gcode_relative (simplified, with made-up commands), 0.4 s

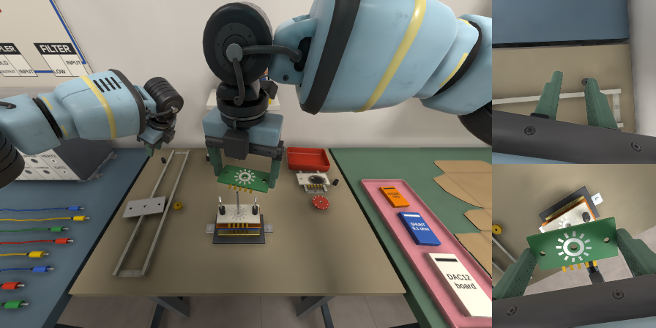R 450 3 199, 0 -1 -100, -29 -96 1, 97. L 672 301 86, 13 48 -87, 96 -27 0, 29. Base. Head 0 43. Camera 218 0 442, 73 0 -68, 0 -100 0

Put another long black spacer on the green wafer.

T1 G91 G1 X-26.6 Y12.7 Z-9.5 A0.1 B0.0 C13.7 S86.7
T2 G91 G1 X24.8 Y1.5 Z-17.9 A-0.1 B-0.1 C12.8 S28.5
